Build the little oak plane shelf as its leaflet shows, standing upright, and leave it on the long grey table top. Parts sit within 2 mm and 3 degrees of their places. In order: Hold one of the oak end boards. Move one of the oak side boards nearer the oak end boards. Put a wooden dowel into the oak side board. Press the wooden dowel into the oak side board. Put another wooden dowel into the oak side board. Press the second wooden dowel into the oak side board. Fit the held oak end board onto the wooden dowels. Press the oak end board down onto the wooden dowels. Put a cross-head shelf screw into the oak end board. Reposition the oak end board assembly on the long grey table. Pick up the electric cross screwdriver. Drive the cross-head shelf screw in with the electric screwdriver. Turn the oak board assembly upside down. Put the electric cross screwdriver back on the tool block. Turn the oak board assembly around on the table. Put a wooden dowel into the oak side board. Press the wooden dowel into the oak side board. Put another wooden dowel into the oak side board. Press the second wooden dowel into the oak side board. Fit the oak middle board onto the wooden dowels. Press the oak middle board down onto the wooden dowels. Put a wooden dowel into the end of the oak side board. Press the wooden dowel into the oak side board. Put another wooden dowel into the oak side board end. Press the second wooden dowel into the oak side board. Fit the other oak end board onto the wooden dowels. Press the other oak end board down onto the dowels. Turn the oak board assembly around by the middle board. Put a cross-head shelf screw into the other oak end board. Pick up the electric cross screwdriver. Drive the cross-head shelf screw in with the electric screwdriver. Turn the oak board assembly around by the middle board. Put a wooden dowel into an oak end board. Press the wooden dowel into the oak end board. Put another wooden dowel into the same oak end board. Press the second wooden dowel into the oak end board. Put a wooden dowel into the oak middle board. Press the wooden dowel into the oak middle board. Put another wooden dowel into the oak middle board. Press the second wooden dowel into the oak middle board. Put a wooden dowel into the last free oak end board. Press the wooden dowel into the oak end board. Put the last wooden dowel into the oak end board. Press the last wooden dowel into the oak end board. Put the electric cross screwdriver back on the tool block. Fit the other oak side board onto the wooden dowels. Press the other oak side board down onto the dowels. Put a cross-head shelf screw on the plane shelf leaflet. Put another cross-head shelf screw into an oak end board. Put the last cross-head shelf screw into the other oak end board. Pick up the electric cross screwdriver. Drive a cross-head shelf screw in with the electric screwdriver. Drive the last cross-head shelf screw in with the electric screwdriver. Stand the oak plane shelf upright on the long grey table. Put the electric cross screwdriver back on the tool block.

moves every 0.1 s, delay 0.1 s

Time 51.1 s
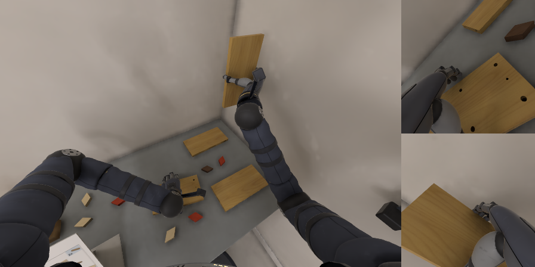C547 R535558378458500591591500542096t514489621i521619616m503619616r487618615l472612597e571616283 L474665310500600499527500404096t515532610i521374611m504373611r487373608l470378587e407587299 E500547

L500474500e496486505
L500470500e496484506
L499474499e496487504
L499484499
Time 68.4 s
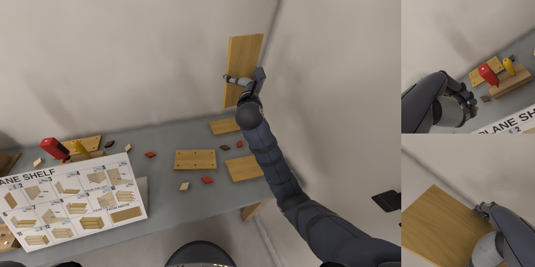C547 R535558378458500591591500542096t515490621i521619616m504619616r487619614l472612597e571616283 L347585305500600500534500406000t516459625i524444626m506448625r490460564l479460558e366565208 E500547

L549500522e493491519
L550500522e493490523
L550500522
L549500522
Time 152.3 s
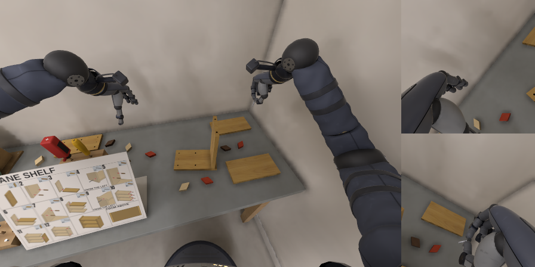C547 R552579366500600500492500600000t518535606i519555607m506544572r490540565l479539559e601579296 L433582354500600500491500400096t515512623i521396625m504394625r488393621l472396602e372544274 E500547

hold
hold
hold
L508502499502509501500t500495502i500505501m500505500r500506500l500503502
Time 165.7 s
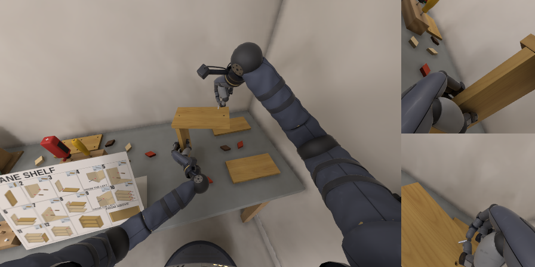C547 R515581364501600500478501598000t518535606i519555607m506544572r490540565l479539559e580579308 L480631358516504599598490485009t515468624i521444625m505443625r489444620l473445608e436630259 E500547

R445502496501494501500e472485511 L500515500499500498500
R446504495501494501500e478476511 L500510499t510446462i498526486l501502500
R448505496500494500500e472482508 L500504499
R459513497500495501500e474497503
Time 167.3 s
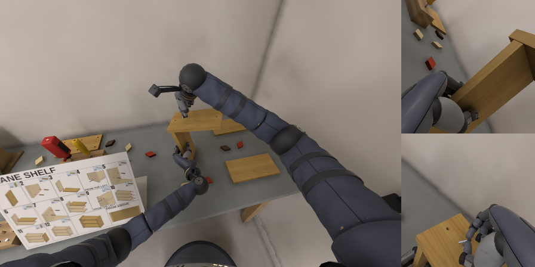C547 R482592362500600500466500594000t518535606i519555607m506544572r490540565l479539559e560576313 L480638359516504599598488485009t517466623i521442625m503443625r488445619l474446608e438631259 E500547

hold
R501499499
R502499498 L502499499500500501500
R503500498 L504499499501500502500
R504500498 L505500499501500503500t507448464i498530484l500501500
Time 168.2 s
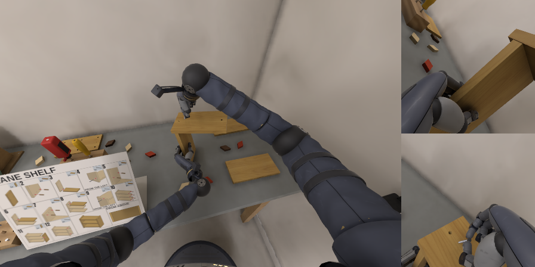C547 R484592361500600500466500594000t518535606i519555607m506544572r490540565l479539559e562577312 L482638359516503599599496484009t517466623i521442625m503443625r488445619l473446608e439630260 E500547

R504500499 L505501499501500504500
R504500499 L505501500501500504500
R504500499 L504501500501500503500
R503500499 L504501500501500503500t507448464l501503499
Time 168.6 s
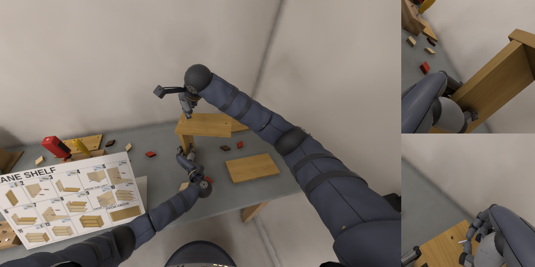C547 R486592360500600500466500594000t518535606i519555607m506544572r490540565l479539559e564577312 L484638358516502599599502484009t517466623i521442625m503443625r488445619l473446608e440630261 E500547

R503500499 L504501500501499503500
R503500499 L504501500501499504500
R504500499 L504502500501500504500
R504500499 L504502499501500503500
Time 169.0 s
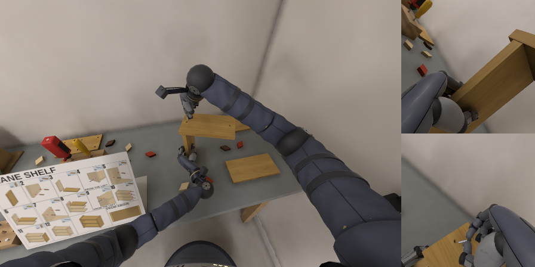C547 R487592360500600500466500594000t518535606i519555607m506544572r490540565l479539559e565577312 L486638358515501599598509485009t517466623i521442625m503443625r488445619l473447608e442630261 E500547

R503500499 L503502499500500503500
L502502500
Lt506448465m502513494l500502499
hold
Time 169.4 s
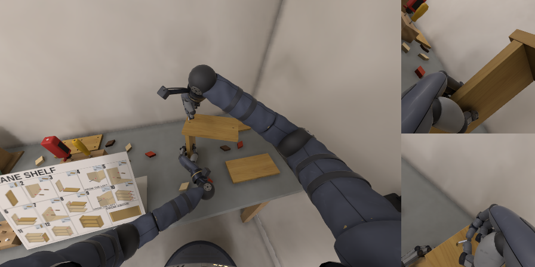C547 R488592359500600500466500594000t518535606i519555607m506544572r490540565l479539559e566578312 L487638357516500599598513485009t517466624i521442625m503443625r488445619l473446608e443630262 E500547

hold
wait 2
R500500501 Lt505448465m499514493
hold
hold
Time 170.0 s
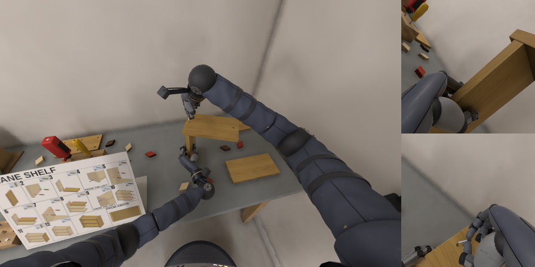C547 R488592359500600500466500594000t518535606i519555607m506544572r490540565l479539559e566578312 L487638357516500599598513484009t517466624i521442625m505443625r488445619l473446608e443630262 E500547

hold
R501503503497500497500
R502506504494500495500
R502505503
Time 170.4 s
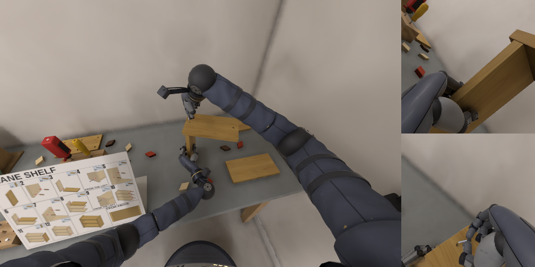C547 R489592360501600498466502594000t518535606i519555607m506544572r490540565l479539559e565577312 L487638358516500599598513484009t517466624i521442625m503443625r488445619l473446608e443630262 E500547

R500501501499500499500 L499502500
R500500500
hold
Lt504448465m502513493
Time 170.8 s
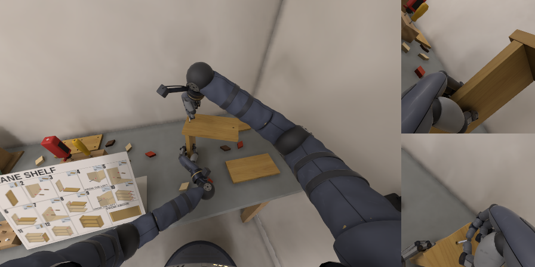C547 R489594360504600495466507594000t518535606i519555607m506544572r490540565l479539559e564576312 L487638357516500599598513484009t517466624i521442625m503443625r488445619l473446608e443630262 E500547

R500501501
R500502501
R500504501
R500505500
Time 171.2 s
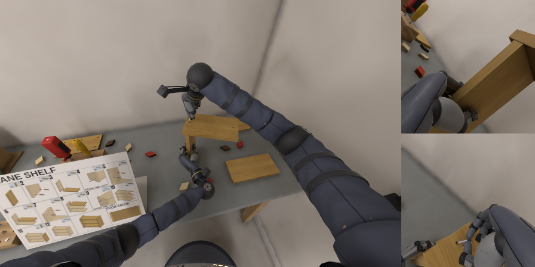C547 R489594360504600495466507594000t518535606i519555607m506544572r490540565l479539559e564577312 L487638358516500599598513484009t516466624i521442625m503443625r488445619l473446608e443630262 E500547

R500505500
R500504500
R500504501
R499504501
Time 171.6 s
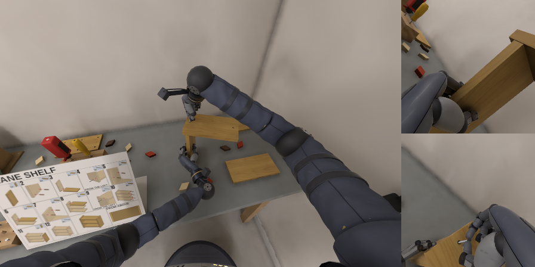C547 R489596360504600495466507594000t518535606i519555607m506544572r490540565l479539559e565578312 L487638357516500599598513484009t516466624i521442625m503443625r488445619l473446608e443630262 E500547

R499503500
hold
hold
hold
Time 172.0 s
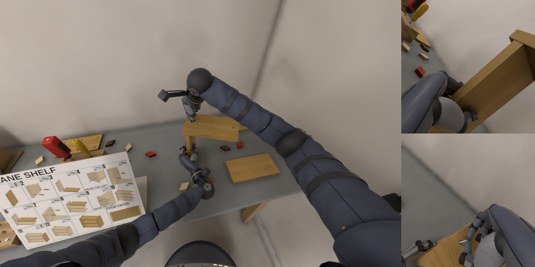C547 R489597360504600495466507594000t518535606i519555607m506544572r490540565l479539559e565578312 L487638357516500599598513484009t516466624i521442625m503443625r488445619l473446608e443630262 E500547

R500504501
R500506501
R500505500 Lt503449466m502514493
hold
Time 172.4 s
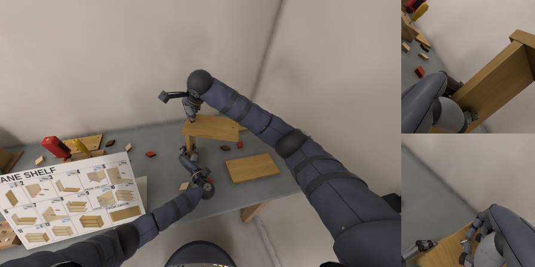C547 R489598360504600495466507594000t518535606i519555607m506544572r490540565l479539559e565579312 L487638358516500599598513484009t516466624i521442625m503443625r488445619l473446608e443630262 E500547

hold
hold
hold
Rt501500500
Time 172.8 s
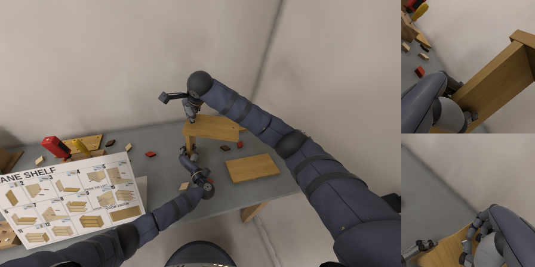C547 R489599360504600495466507594000t518535606i519555607m506544572r490540565l479539559e565579311 L487638357516500599598513484009t516466624i521442625m504443625r488445619l473446608e443630262 E500547

Rt500498500i500502500
Rt500497500i500503500
Rt499496500i499505500
Rt500498500i499506500m500500501
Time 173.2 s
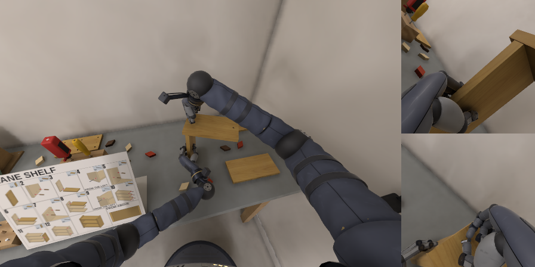C547 R489599360504600495466507594002t518533606i519556607m506544572r490540565l479539559e565579311 L487638357516500599598513484009t516466624i521442625m504443625r488445619l473446608e443630262 E500547

Rr500500501l500500501
Rt500501500m500500501
Rm500500501
hold
hold
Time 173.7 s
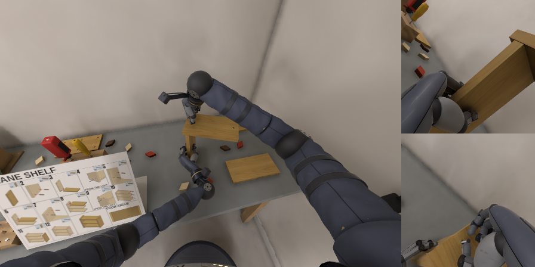C547 R489599360504600495466507594006t517531606i518562607m506544574r490540566l479539559e565579311 L487638357516500599598513484009t516466624i521442625m504443625r488445619l473446608e443630262 E500547

R500487501
R500474501
R500469500e501476507
R500473500e503472507
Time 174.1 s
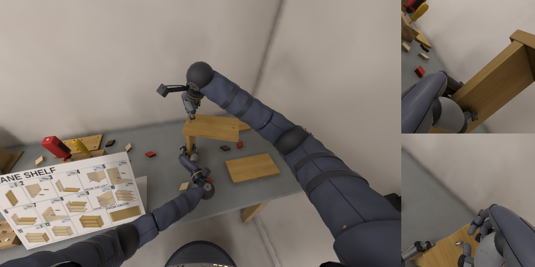C547 R489592360504600495466506594006t517531606i518562607m506544574r490540566l479539559e564576312 L487638357516500599598513484009t516466624i521442625m504443625r488445619l473446608e443630262 E500547

R500484501e503481504
Re501494501
R500500500
R500500500
R501498501
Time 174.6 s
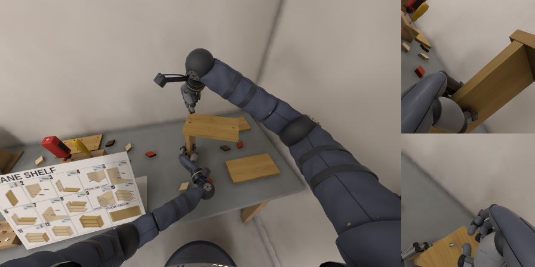C547 R489586360504600495466507594006t517531606i518562607m506544574r490540566l479539559e565569314 L487638357516500599598513484009t516466624i521442625m504443625r488445619l473446608e443630262 E500547

R504486502e502489502
R510475503500501500500e509476503
R526479507501505500500e520481500
R542490511502507501500e531495495 L499500500
